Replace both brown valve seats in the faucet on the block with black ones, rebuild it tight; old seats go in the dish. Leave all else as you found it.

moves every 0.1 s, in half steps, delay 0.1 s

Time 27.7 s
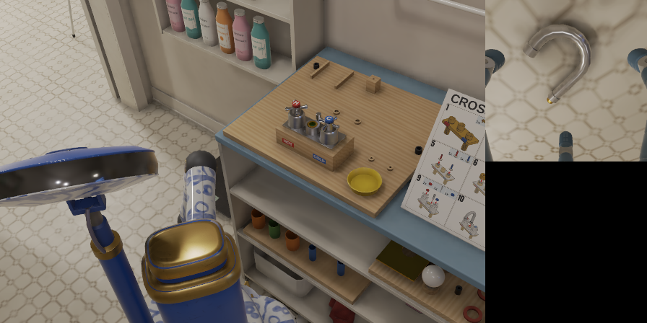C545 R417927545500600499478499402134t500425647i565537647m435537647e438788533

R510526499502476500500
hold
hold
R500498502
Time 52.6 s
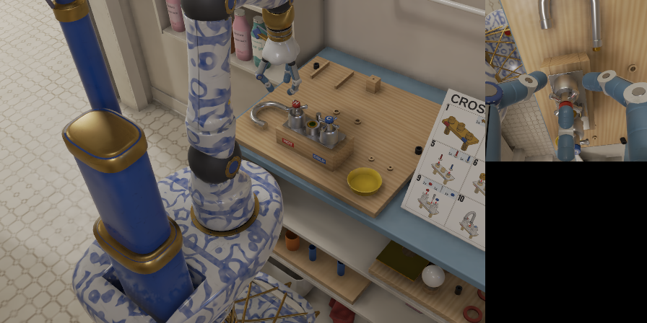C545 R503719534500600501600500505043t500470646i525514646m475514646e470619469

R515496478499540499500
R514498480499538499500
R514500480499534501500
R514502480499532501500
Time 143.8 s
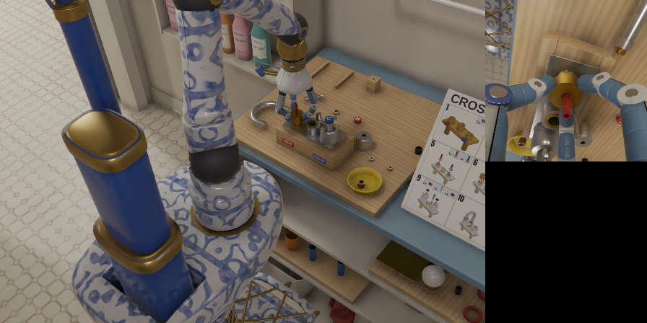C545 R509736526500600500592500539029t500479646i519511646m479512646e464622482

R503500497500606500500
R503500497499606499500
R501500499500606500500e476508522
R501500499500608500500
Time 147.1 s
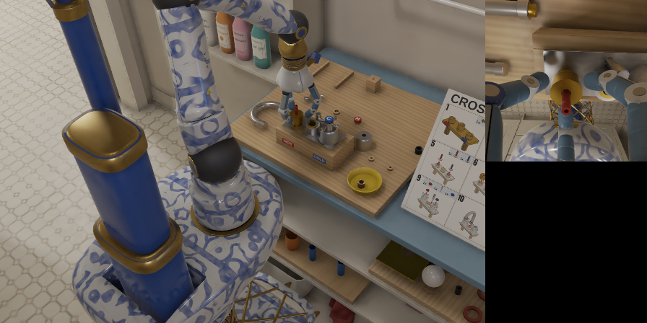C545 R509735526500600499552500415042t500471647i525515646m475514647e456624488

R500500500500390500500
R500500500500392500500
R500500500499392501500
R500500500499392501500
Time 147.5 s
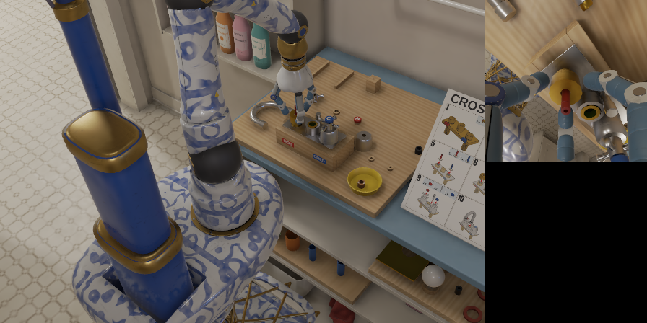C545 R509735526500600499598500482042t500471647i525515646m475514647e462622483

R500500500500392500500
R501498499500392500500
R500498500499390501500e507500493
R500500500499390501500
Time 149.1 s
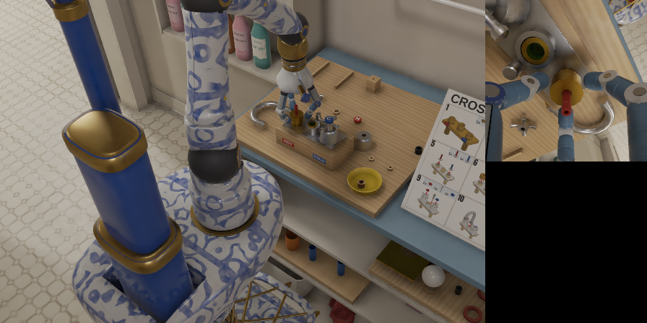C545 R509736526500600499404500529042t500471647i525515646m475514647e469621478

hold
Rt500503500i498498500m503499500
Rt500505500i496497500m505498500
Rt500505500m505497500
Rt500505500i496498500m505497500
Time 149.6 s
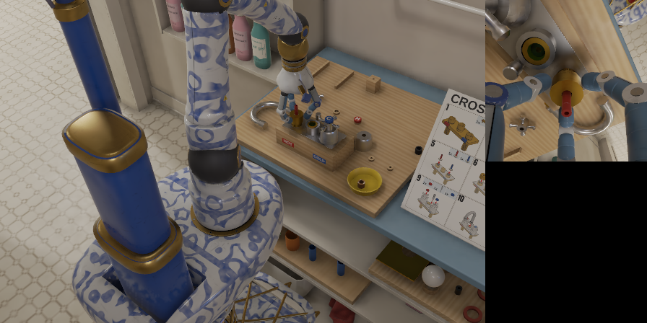C545 R509736526500600499405500530034t500475647i522513647m478513647e469621478

Rt500501500i499500500m505497500
Rt500504498i494497497m506496497
Rt500512495i485491493m515491492
Rt500515494i482490491m517490490
R500498500500508500500t500514494
R500498500500548500500m517490491
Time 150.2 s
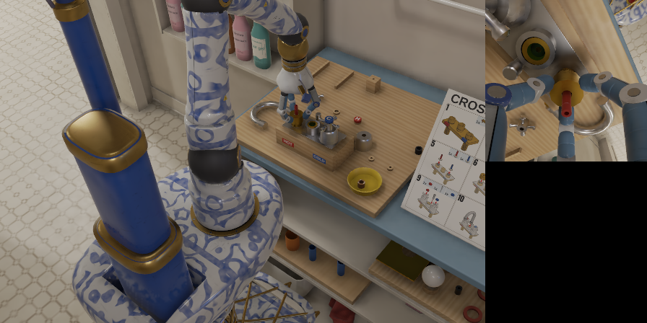C545 R509736526500600499405500532030t500477646i521512646m481511646e469621478

R500498497500588500500i482490491
R500498497500606500500t500515493i481489490m518489490
R499498499500610500500t500517492i479488489m521487488
R499498499501610499500t500518491i477487487m523486486
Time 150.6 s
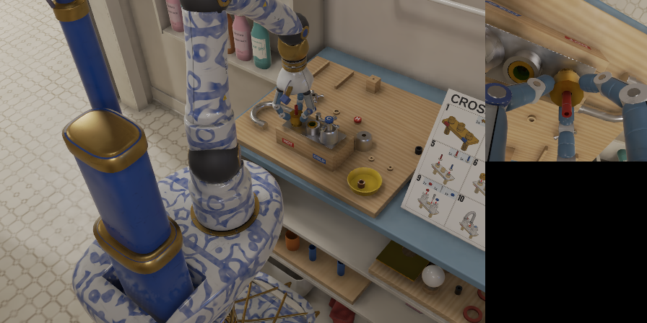C545 R509736525500600499453500588029t500478646i520512646m481511646e468621479

R500498500501608499500
R500498500501610501500
R500498500501610501500e487502507
R500498500500610500500
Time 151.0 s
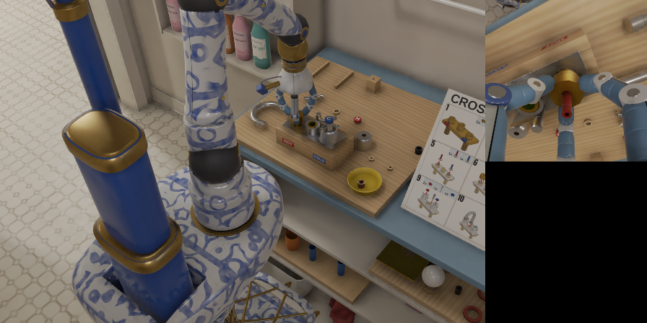C545 R509736525500600500534500594029t500478646i520512646m481511646e466621480

R500498500500610500500
R500498500500610500500
R500498500500608500500
R500498500501610499500
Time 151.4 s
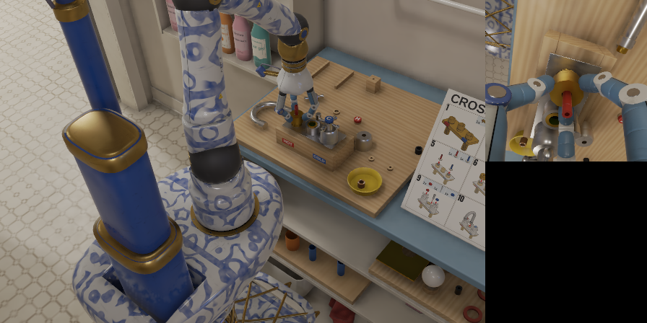C545 R509736525500600500593500538029t500478646i520512646m481511646e464622482

R500498500501610499500e480504512
R501498501500610500500
R501498501500610500500
R500498500500610500500
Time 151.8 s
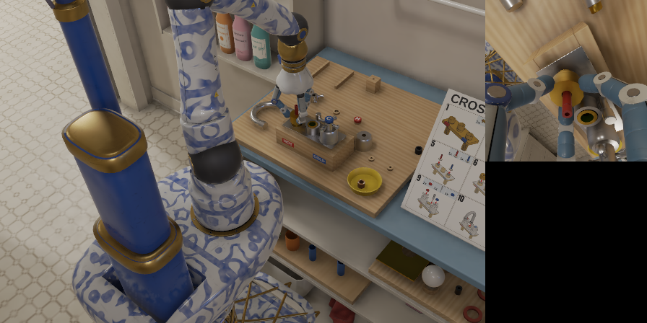C545 R509736525500600500590500456029t500478646i520512646m481511646e460623485

R500498500500610500500
R501498499500608500500e465514528
R501496499501608499500
R500496500500610500500
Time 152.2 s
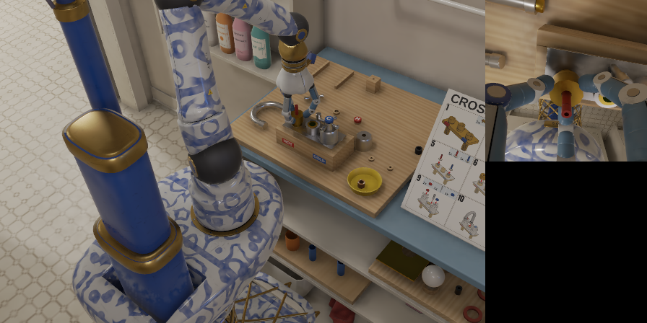C545 R509736526500600500527500404029t500478646i520511646m481511646e453626491

R500498500500610500500
R500498500499608499500
R501496499500602500500
R501496499500562500500
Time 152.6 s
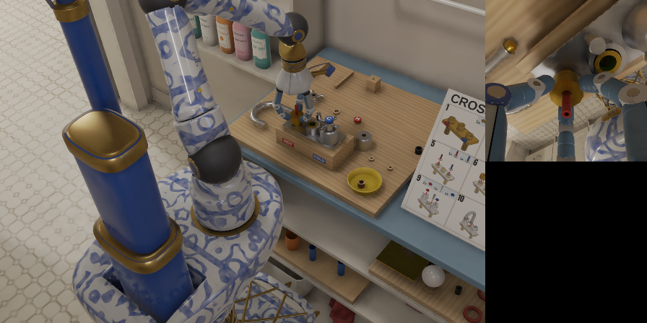C545 R509736526500600500447500415029t500478646i520512646m481511646e444632500

R500496500500520500500
hold
hold
hold
hold
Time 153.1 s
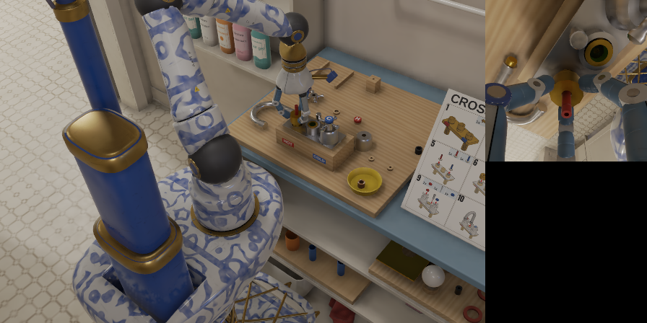C545 R509736526500600500440500420029t500478646i520512646m481511646e443633501

R500494497
R500492497
Ri478486487
hold
hold
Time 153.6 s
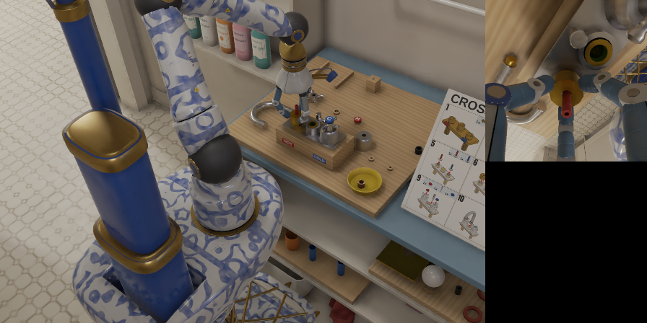C545 R509736525500600500440500420029t500478646i520511646m481511646e443633501

Rt500510496i488493495m512493494
Rt500501500i499500500m501500500
Rt500499500i501500500m499500500
Rt500499500i501501500m499501500
Rt500498499i502501499m499500499
Rt500498499m498501499
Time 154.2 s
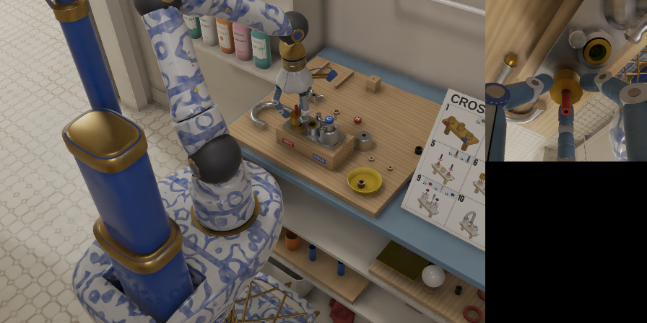C545 R509735525500600500440500420034t500475647i522513647m478512647e442633501

Rt500497500i502501500m497501500
R500500500t500498500m498501500
R500498500500476500500m498501500
R500494500500430500500t500499500i501501500
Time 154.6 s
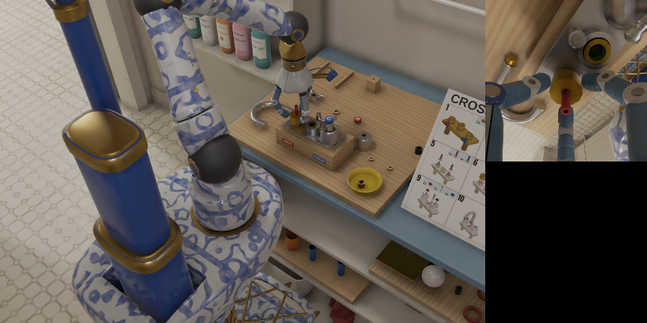C545 R509735525500600500442500418039t500473646i524514646m476513646e443632500

R499492499500400500500i501501500m499501500
R501496499500392500500i501501500
R501498499500390500500t500499500
R500498500500390500500
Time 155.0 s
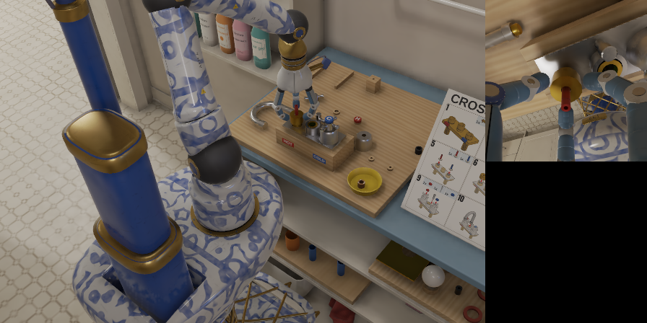C545 R509734525500600500513500401041t500472646i524514646m475514646e452625490

R500500500500392500500
R500500500500392500500
R500498500500392500500
R500498500500390500500
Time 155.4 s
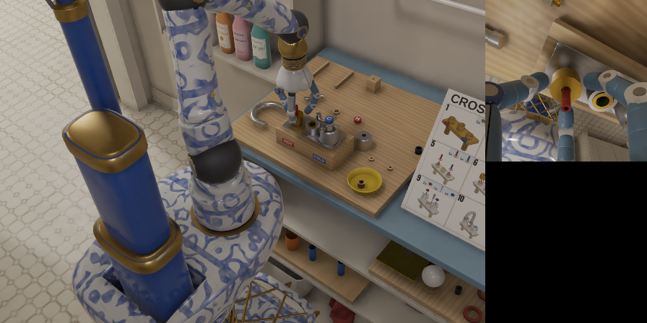C545 R509734525500600500582500443041t500471646i525515646m475514646e460622483

R500500500500390500500e515496487
R500500500500392500500
R500500500500392500500
R500500500500390500500
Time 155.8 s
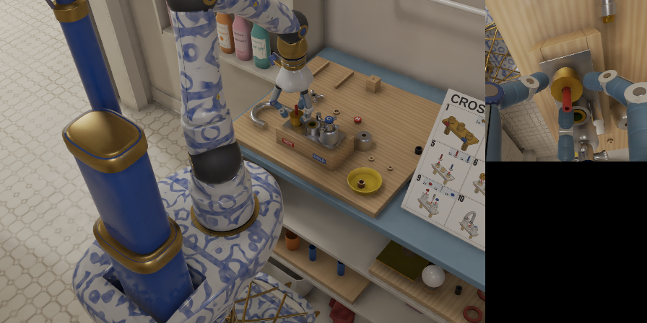C545 R509734525500600500597500524041t500471646i525515646m475514646e464621480

R500500500500390500500
R500498500500392500500
R500500500499392501500
R500500500499390499500
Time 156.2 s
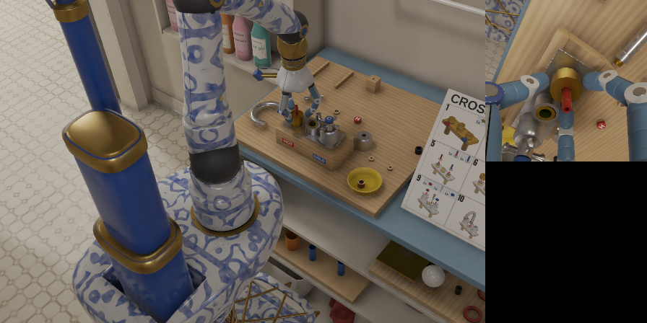C545 R509734525500600500548500588041t500471646i525515646m475514646e466621478

R500500500499390499500
R500498500500390500500
R500500500500390500500
R500500500500392500500e500500503
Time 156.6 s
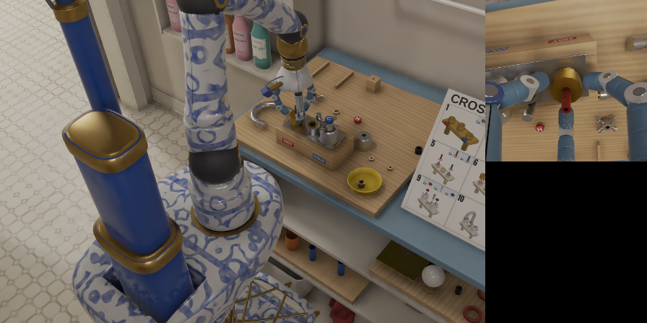C545 R509734525500600500466500594041t500471646i525515646m475514646e468621477

R500502500499390501500
R500506500499390499500
R501508499500416500500
R500504500500462500500
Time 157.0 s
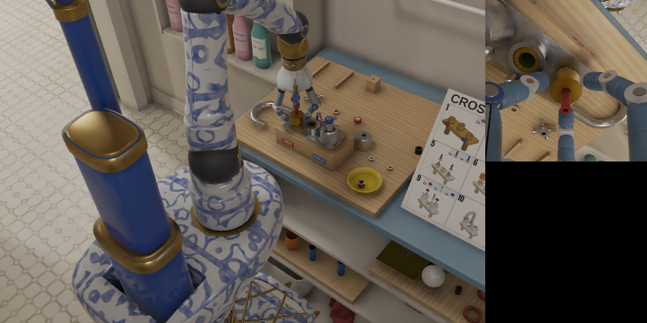C545 R509735525500600500408500540041t500471646i525515646m475514646e469621478

R500500500500490500500
hold
hold
R499502501t500504500i496498500m504498500
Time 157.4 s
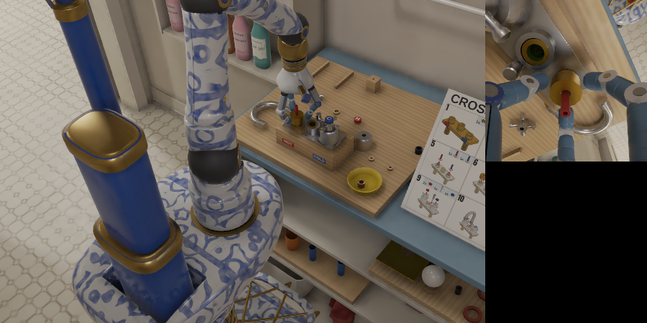C545 R509735525500600500405500530041t500471646i525515646m475514646e469621478

hold
R501502501i496497500m504498500
Rt500499500i496497500m504498500
R500500500i496497500m500499500
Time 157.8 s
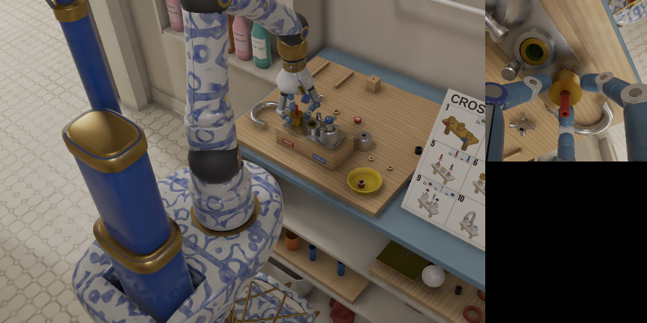C545 R509736525500600500405500530034t500475646i521513647m479513647e469621478

R500500500501508499500t500506498i492495496m508495496
R500498500501548499500t500514495i483490491m517490491
R500496500500588500500t500519492i477487486m524486486
R501496499500606500500
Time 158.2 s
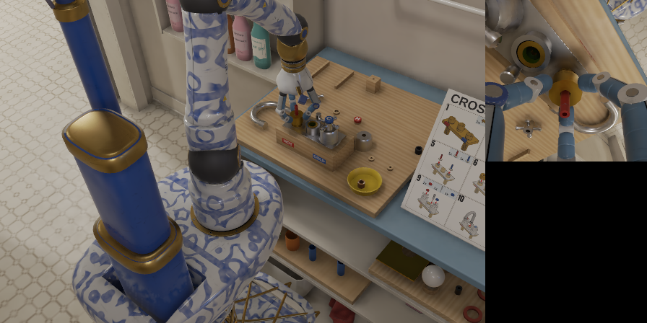C545 R509736525500600500415500553030t500476646i520510646m481512646e468621478

R501498499501610501500i477489487m522486487
R500498500501610501500
R500498500500610500500i476490487e489502509
R500498500500610500500
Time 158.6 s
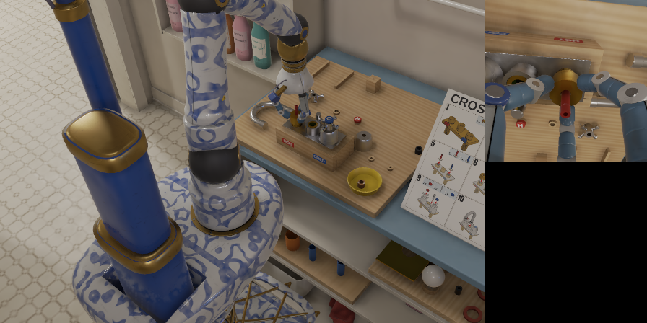C545 R509736525500600500483500599029t500477645i520510646m481512646e467621479

R500498500501608501500
R501500499501608501500
R500500500500610500500
R500500500500612500500e483502512
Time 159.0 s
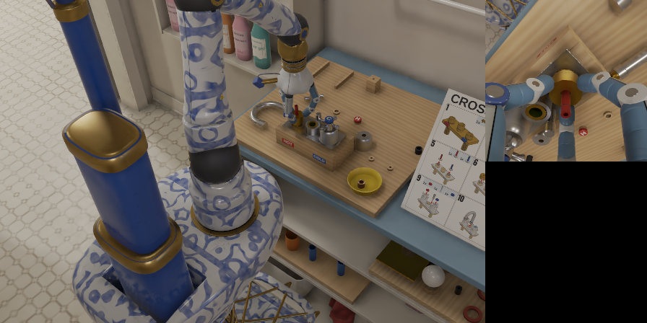C545 R509736525500600500562500579029t500477645i520510646m481512646e465622481

R499500499500610500500
R499500499500610500500
R500500500501610501500
R500500500503610500500i476491487m521485487e476506519
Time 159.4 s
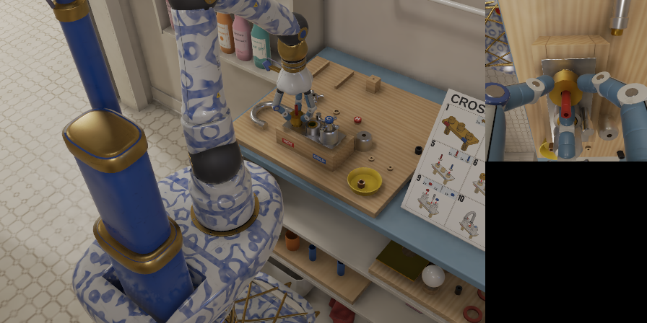C545 R509736525500600500600500506029t500477645i520510646m481512646e461622484

R499500499501610499500
R499500499500608500500
R500500500500608500500
R500500500500610500500
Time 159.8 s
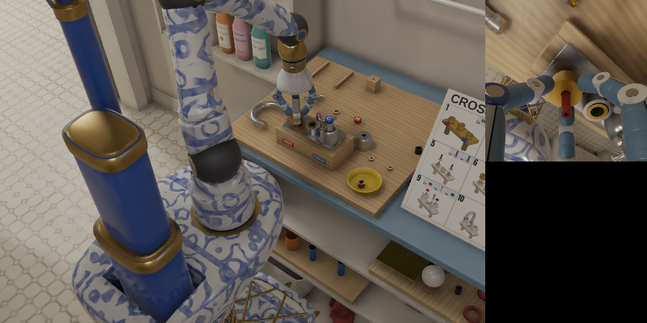C545 R509736525500600500571500429029t500477645i519511646m481512646e455625489

R500500500500610500500e457524539
R500500500500608500500
R500502500501608499500
R500502500501608499500
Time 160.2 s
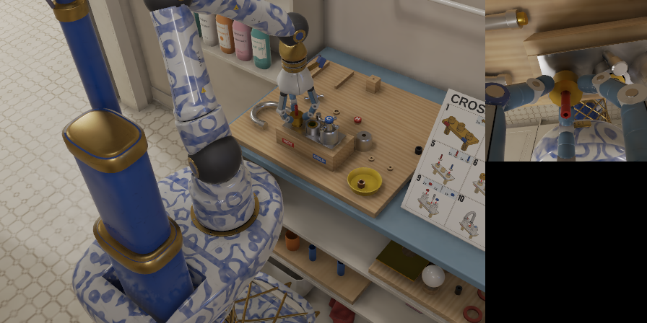C545 R509736525500600500495500400029t500478645i519511646m481512646e445631498

R499500501500602500500
R499500501500564500500
hold
R500500500500502500500
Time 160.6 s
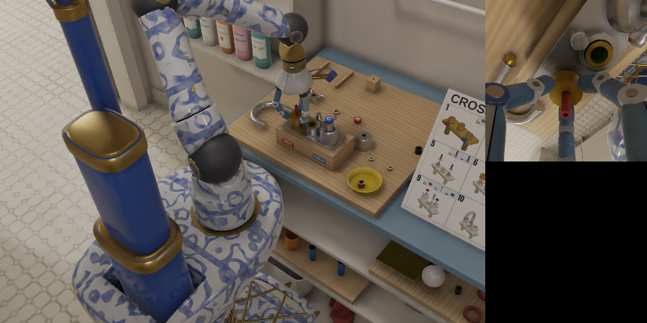C545 R509736525500600500439500421029t500477645i519511646m481512646e440636504

hold
Rt500512495i481493491m517489491
Rt500504499i493498498m506496498
Rt500499500i501500500m499500500
Rt500499500i501501500m499500500
Rt500498500i501501500m499501500
Rt500498500i501501500m499501500
Rm498501499
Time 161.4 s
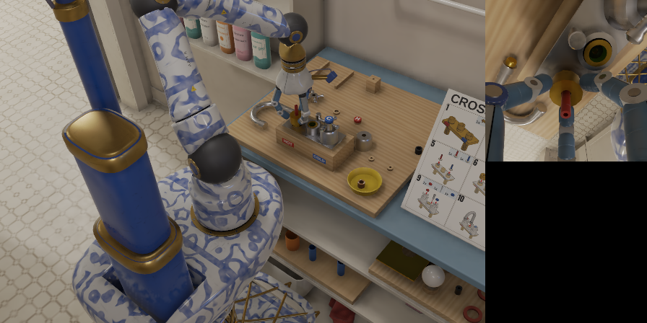C545 R509736525500600500439500420036t500474646i522513647m478514646e440636504

Ri501501499
R500500500t500501500m499500500
Rt500500499i502501500m499500501
R500498500500492500500t500499501m499501501
R500494500500454500500t500498501i502501501m499501501
R500488500500412500500t500498501m499500500
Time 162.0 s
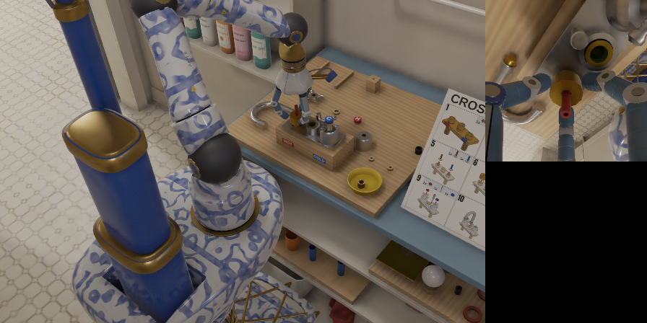C545 R509736525500600500452500412039t500473646i524514646m476514647e441634502

R501490499500394500500m499500500
R501498499500390500500t500499500m499500500
R500500500499390499500t500499500
R500498500499390499500
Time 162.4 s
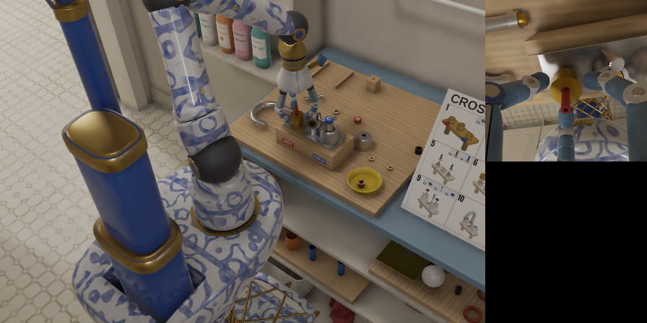C545 R509735525500600500533500406041t500472646i525514647m475514647e451626491

R500498500500392500500
R500500500500392500500
R500500500499392499500
R500500500500392500500
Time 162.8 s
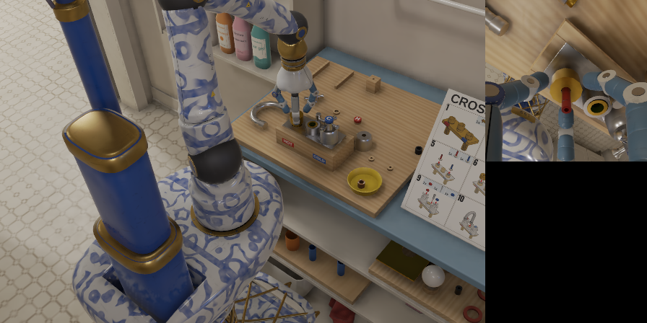C545 R509735525501600500592499462041t500471647i525514647m475514647e459622484

R500500500500392500500e518496487
R501500499499390499500
R500500500497390500500
R500498500499392501500
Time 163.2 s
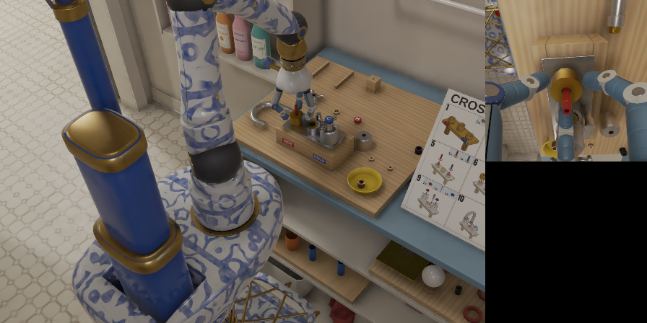C545 R509735525501600500590499544041t500471647i525514647m475514647e463621481

R500498500500392500500
R500500500500392500500
R500500500500392500500
R500500500500390500500
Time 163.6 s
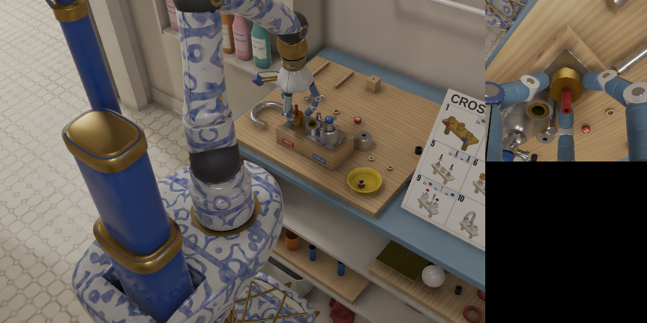C545 R509735525500600501528499596041t500471647i525514647m475514647e466621479

R501500499499390499500
R500500500499392499500
R500500500500390500500
R500500500500390500500e501500501
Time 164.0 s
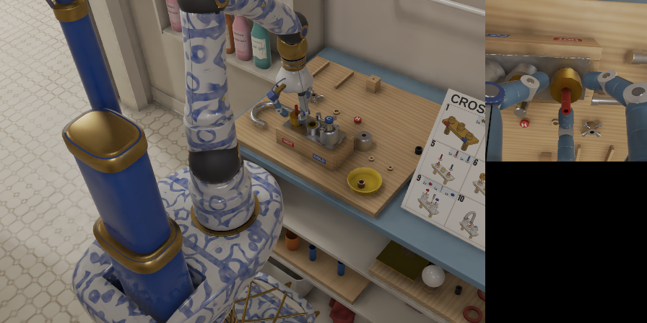C545 R509735525500600500447500585041t500471647i525514647m475514647e468621477

R500506500499392499500
R500512500499398499500
R501508499500436500500
R500502500500478500500
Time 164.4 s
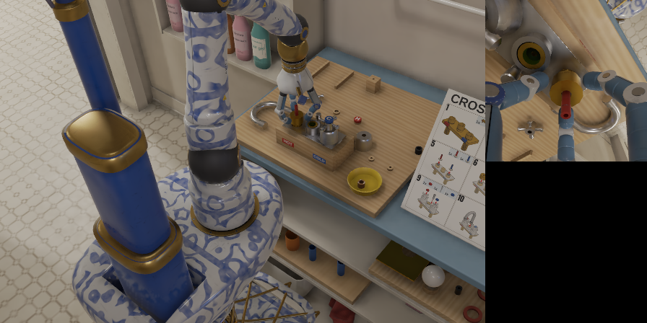C545 R509736525500600500405500531041t500471647i525514647m475514647e469621478

hold
hold
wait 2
R500502500
R500504500
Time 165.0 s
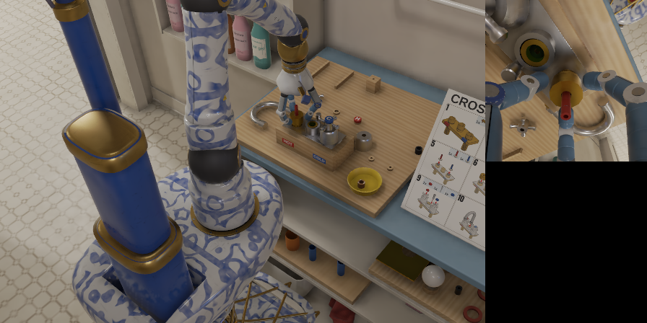C545 R509737525500600500405500530041t500471647i525514647m475514647e469621479

hold
hold
hold
R500496500t500505500i495497500m504498500
hold
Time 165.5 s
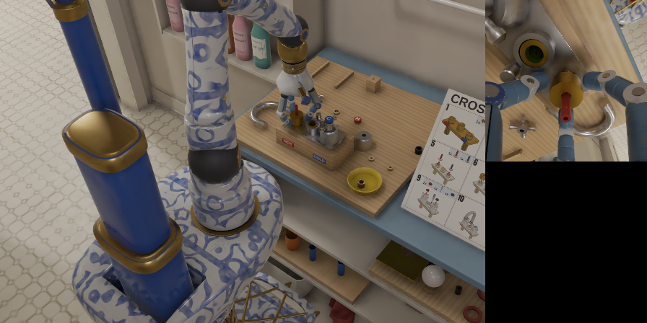C545 R509737525500600500405500530039t500472647i524514647m476514647e469621479

Rt500505500i495497500m504498500
R500498500t500505500i495497500m504497500
Rt500501500i498499500m501500500
R500500500500508500500t500511495i484491492m515492493
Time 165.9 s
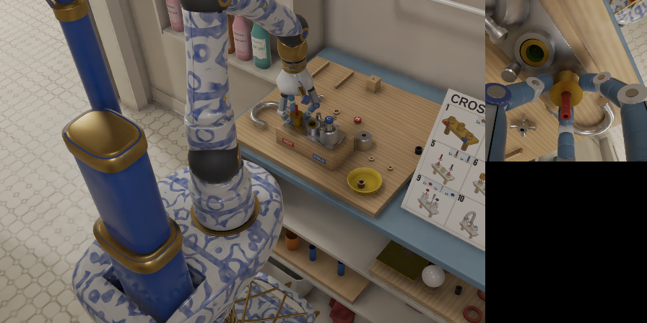C545 R509736525500600500405500530032t500476647i521512648m479512647e469621478

R500502500500544500500t500522488i471484481m528484482
R500502500500582500500t500530483i463479471m536479473
R500502500501598501500t500526485i466481475m532481477
R500500500501602501500t500528484i464480472m534480474
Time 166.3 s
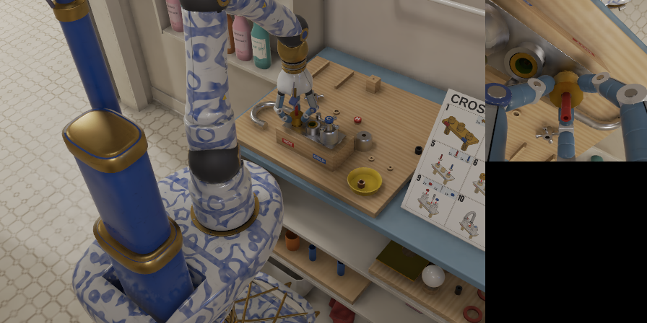C545 R509737525500600500433500574028t500478646i519511646m481511646e468621479

R500500500500602500500e489502509
R500500500500602500500
R500500500500602500500
R500498500501602501500
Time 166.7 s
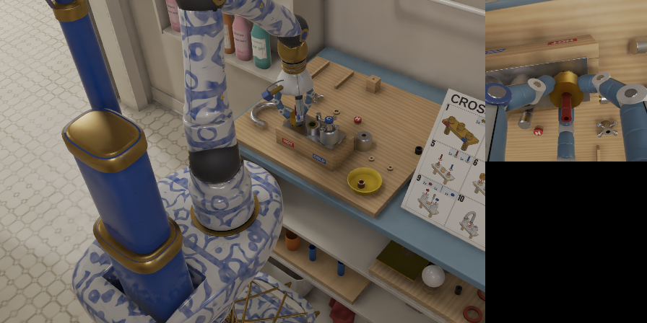C545 R509737525500600500505500600028t500479645i519511646m481511646e466621481

R501498501500602500500
R501498501500602500500e483504512
R500498500501602499500
R501498499501602499500
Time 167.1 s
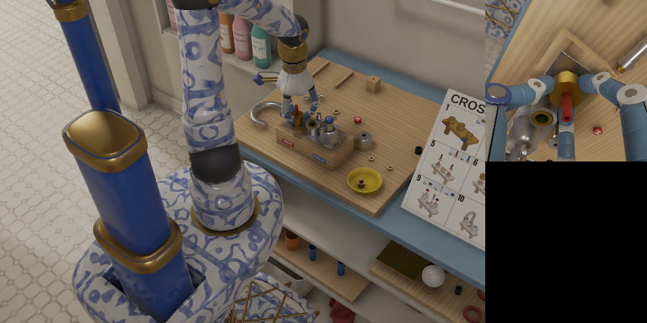C545 R509737525500600500574500567028t500479645i519511646m481511646e463622483

R501498499500602500500
R501498499500602500500e478506517
R501498499500602500500
R500498500500602500500
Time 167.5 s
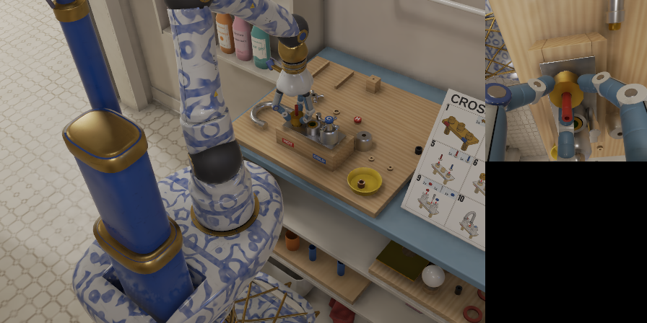C545 R509737525500600500600500495028t500479646i519511646m481511646e459624487

R501498499500602500500
R501498499500602500500e465514528
R501496499500602500500
R500496500500602500500
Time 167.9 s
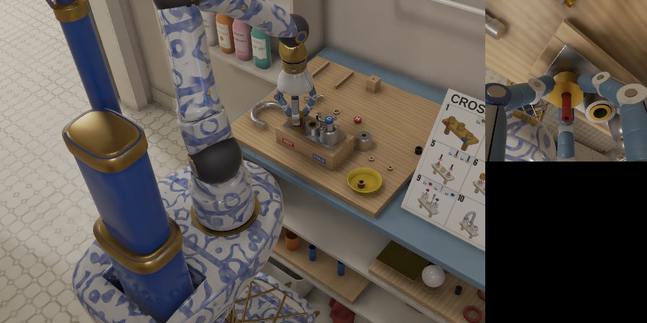C545 R509737525500600500567500426028t500478646i519511646m481511646e452627493

R499496499500602500500
R499496499500600500500
R500496500500586500500t500525486i466482475m531481477e460530539
R501496499500570500500t500519491i471487483m524484485
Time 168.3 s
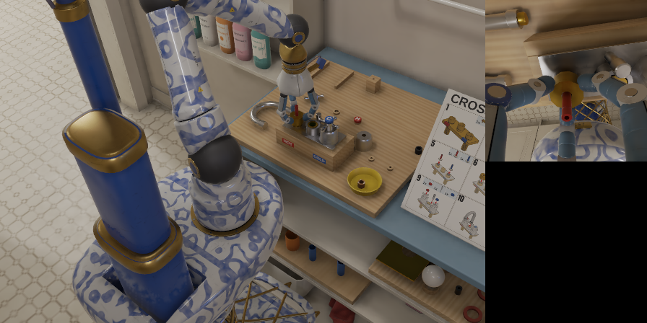C545 R509737525500600500501500400028t500478646i520509646m482513646e444633501

R501496499500564500500t500522489i468486480m526482482
R500496497500564500500t500525486i464485475m529479478
R501496499500564500500t500528484i460484471m531477475
R501496499500560500500i459485471m529476475
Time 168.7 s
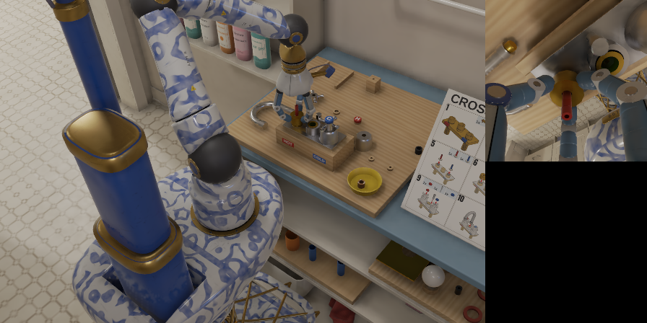C545 R509737526500600501454500411029t500478646i523507646m485515645e438638506

R503496497499538501500i458487472m527475476
R499496499499514501500i459490472m527471475
R499496499i459492472m526470475
Ri458493472m526468475
